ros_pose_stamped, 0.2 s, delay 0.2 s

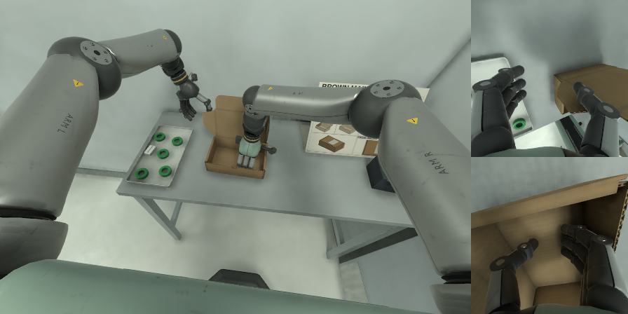R 586 11 20, 1 4 -100, -98 21 0, 36, tips 0 -28 145, 23 26 145, 0 26 146, -23 26 147. L 727 228 142, -1 -34 -94, -20 -92 34, 79, tips 0 49 145, 23 -48 147, 0 -48 147, -23 -48 147. Base. Camera 128 10 620, 62 7 -78, 12 -99 0
right_pose: {position: {x: 0.5856, y: 0.0114, z: 0.0204}, orientation: {x: -0.628, y: 0.778, z: 0.014, w: 0.016}}
right_gripper: {position: 0.0361}
right_thumb: {thumb_x: 0.0000, thumb_y: -0.0276, thumb_z: 0.1445}
right_index: {index_x: 0.0230, index_y: 0.0262, index_z: 0.1454}
right_middle: {middle_x: 0.0000, middle_y: 0.0262, middle_z: 0.1463}
right_ring: {ring_x: -0.0230, ring_y: 0.0262, ring_z: 0.1470}
left_pose: {position: {x: 0.7273, y: 0.2282, z: 0.1424}, orientation: {x: 0.980, y: -0.103, z: 0.011, w: 0.173}}
left_gripper: {position: 0.0792}
left_thumb: {thumb_x: 0.0000, thumb_y: 0.0494, thumb_z: 0.1448}
left_index: {index_x: 0.0230, index_y: -0.0484, index_z: 0.1468}
left_middle: {middle_x: 0.0000, middle_y: -0.0475, middle_z: 0.1466}
left_ring: {ring_x: -0.0230, ring_y: -0.0477, ring_z: 0.1468}
base: {forward: 0.0000, left: 0.0000, turn_left: 0.000}

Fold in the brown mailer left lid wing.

right_pose: {position: {x: 0.5845, y: 0.0109, z: 0.0058}, orientation: {x: -0.628, y: 0.778, z: 0.011, w: 0.023}}
right_gripper: {position: 0.0365}
right_thumb: {thumb_x: 0.0000, thumb_y: -0.0280, thumb_z: 0.1450}
right_index: {index_x: 0.0230, index_y: 0.0260, index_z: 0.1465}
right_middle: {middle_x: 0.0000, middle_y: 0.0258, middle_z: 0.1468}
right_ring: {ring_x: -0.0230, ring_y: 0.0256, ring_z: 0.1467}
left_pose: {position: {x: 0.7197, y: 0.2317, z: 0.1402}, orientation: {x: 0.981, y: -0.086, z: 0.017, w: 0.172}}
left_gripper: {position: 0.0795}
left_thumb: {thumb_x: 0.0000, thumb_y: 0.0497, thumb_z: 0.1447}
left_index: {index_x: 0.0230, index_y: -0.0488, index_z: 0.1470}
left_middle: {middle_x: 0.0000, middle_y: -0.0473, middle_z: 0.1465}
left_ring: {ring_x: -0.0230, ring_y: -0.0478, ring_z: 0.1467}
